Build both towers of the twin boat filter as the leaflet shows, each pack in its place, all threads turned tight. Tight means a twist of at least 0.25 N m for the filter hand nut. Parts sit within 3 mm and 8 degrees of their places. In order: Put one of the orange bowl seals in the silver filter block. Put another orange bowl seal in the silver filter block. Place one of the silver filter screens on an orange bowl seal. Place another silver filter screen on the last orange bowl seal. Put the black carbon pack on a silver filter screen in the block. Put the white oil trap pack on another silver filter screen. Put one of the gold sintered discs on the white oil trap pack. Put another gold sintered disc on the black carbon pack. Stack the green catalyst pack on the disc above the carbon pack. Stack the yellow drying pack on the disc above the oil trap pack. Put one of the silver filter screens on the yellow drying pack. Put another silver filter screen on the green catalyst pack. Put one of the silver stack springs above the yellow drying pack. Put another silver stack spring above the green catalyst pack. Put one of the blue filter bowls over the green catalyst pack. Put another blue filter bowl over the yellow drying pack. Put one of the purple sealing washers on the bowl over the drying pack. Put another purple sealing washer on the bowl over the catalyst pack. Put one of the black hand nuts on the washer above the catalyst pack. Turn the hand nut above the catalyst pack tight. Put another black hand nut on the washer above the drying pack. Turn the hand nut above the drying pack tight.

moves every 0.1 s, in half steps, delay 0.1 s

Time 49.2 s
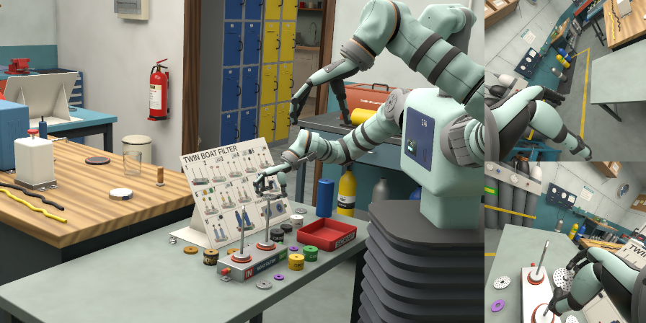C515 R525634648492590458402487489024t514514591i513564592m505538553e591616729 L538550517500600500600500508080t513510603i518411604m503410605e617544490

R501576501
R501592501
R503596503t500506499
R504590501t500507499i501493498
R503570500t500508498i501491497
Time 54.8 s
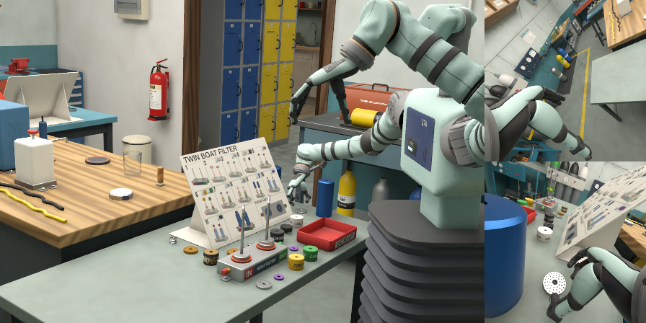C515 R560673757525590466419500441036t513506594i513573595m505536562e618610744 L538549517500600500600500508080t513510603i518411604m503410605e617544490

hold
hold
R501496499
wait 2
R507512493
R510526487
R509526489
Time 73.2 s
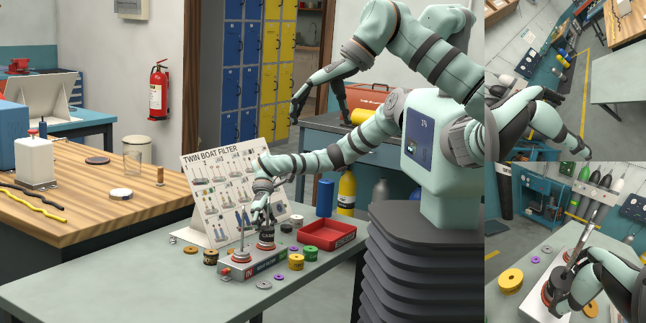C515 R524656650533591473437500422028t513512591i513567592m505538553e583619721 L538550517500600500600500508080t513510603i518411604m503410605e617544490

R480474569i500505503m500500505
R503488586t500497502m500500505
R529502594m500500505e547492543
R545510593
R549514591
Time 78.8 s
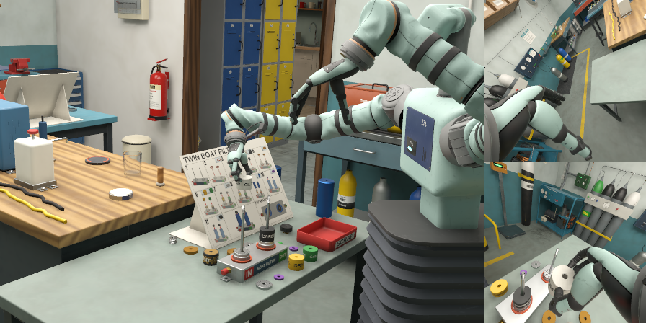C515 R506622653539590482456501410024t513514591i513564591m505538553e563595718 L537550517500600500600500508080t513510603i518411604m503410605e617544490

R475496402499496501500
R479496418500496503500
R484496437
R494498465
R499498487499500501500
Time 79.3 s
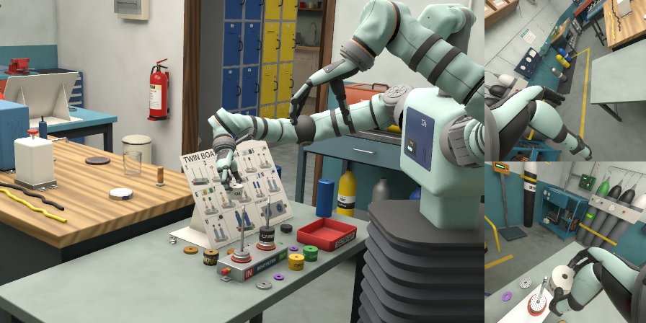C515 R500622630539590484460501409024t513514591i513564591m505538553e552593698 L537550516500600500600500508080t513510603i518411604m503410605e618544490

R501498499t501514496i502486495
Rt501509498i501491498
Rt501507498i501493498
hold
R504498501
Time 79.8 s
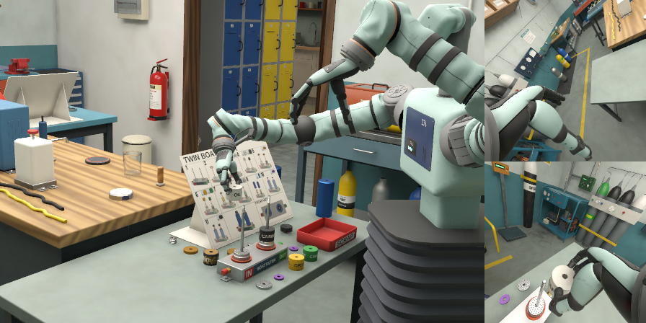C515 R500622629539591483460500409024t513514591i513564591m505538553e552593696 L538550517500600500600500508080t513510603i518411604m503410605e618544490

R516498496
R528498492
R533500491i501492498
R528504492t500509498i501490497
R520506495t501511498i502489497
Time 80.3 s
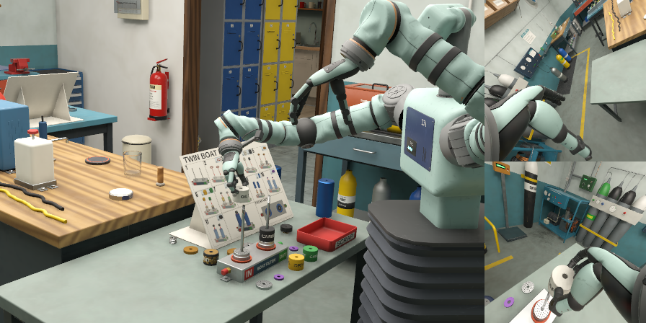C515 R505623627539591483459500409024t513514591i513565591m505538553e554595699 L538550517500600500600500508080t513510603i518411604m503410605e618544490

R511508497t501510498
R504510499t500506498i501493498
R501512501
R503512503
R503514503t500506499
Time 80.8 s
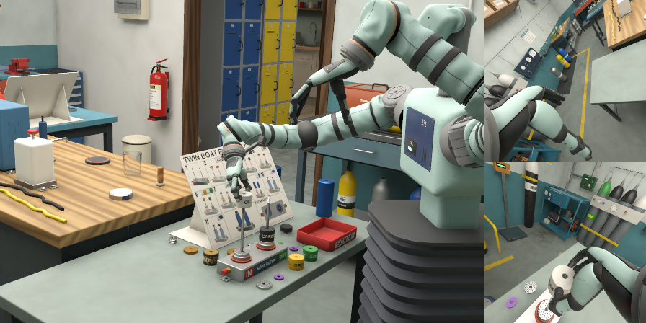C515 R507626626539591483459500409024t513515590i513565591m505538553e555597699 L537550517500600500600500508080t513510603i518411604m503410605e618544490

R503530503
R501550501
R501570501
R501584501t501508498i501492498
R503590503t501509498i501490498
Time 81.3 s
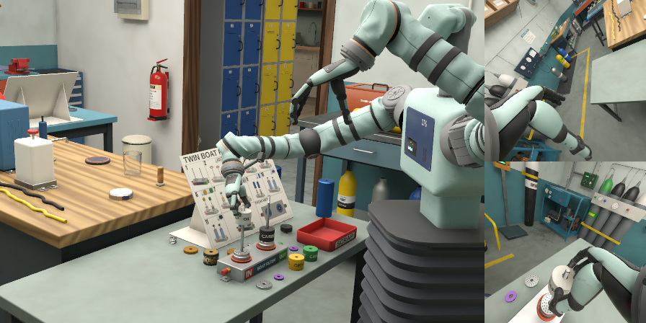C515 R507640626539590483460500408025t513514591i513565591m505538553e557603697 L538550517500600500600500508080t513510603i518411604m503410605e618544490

R503586503t501511498i502489497
R503564503t501512497i502487496
R503542503t501514496i502486495
R501520501t501516496i502485495
Rt501514496i502486495
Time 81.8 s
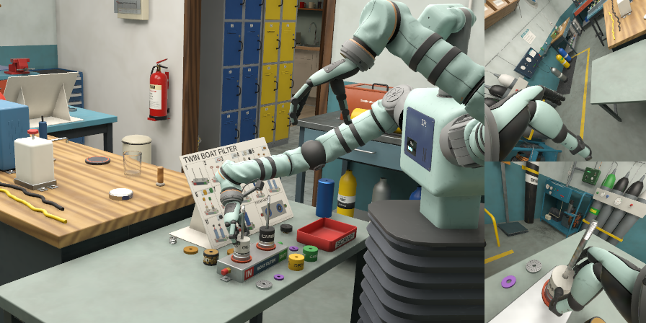C515 R507659626539590483460500409024t513514591i513564591m505538553e560610691 L538550517500600500600500508080t513510603i518411604m503410605e618544490

Rt501512497i502488496
Rt501513497i502487496
Rt501511498i502489497
R503496503t500504499i500496499
Rt500499500i500501500
R503492500t499499500
R500488503t499498500i500502500
R490476507t500497500i499502500
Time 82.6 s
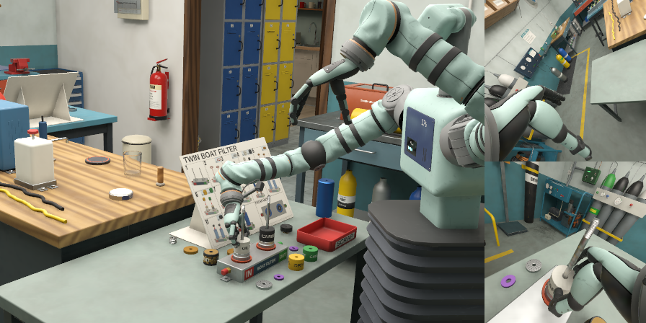C515 R507659626539591483459500409026t513513591i513566591m505538553e560611691 L537550517500600500600500508080t513510603i518411604m503410605e618544490

R478462515t500495501i499506502m500500501
R472452535t500494504i500506504m500499505
R478450558t500496503i500504503
R507450571m500500505
R538452580500502500500m500500505
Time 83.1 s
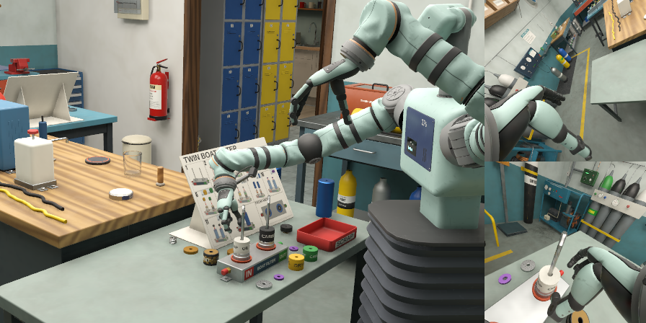C515 R501649633539591483459500409036t513507594i513573595m505537556e557605694 L537550516500600500600500508080t513510603i518411604m503410605e618544490

R556454582m500500504
R562456579m500500503
R564458578499500499500
R564458575
R565458573500500497500
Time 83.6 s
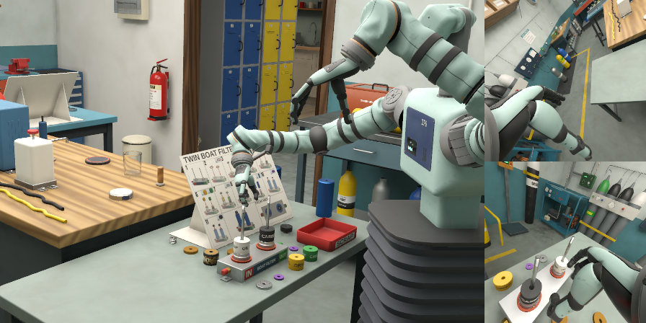C515 R514637655537591483458500409036t513506594i513573595m505537562e569604720 L538549517500600500600500508080t513510603i518411604m503410605e618544490

R565458573
R564458575e560474565
R562460573497500497500
R554468562
R542474546500500497500
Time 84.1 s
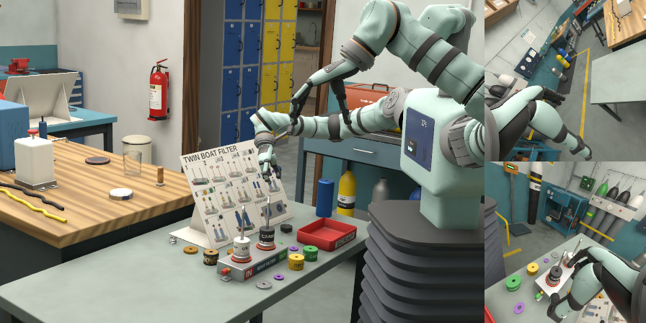C515 R531626675537591482457500410036t513506594i513573595m505537562e586597740 L538550517500600500600500508080t513510603i518411604m503410605e617544490

R524484525
hold
hold
hold
hold
